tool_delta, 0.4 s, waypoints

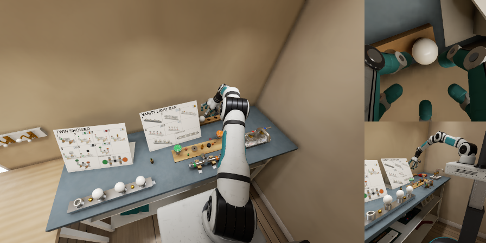R 201 763 836, -32 93 18, -59 -35 73, 63, tips 0 -39 147, 37 -12 146, 23 31 146, -23 32 147, -37 -12 147. Base. Camera 911, 0 72 69, 100 0 0

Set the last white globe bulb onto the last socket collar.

R511511548499499500501t500500500i500500500m500501500r500500500l500500500 B500500500
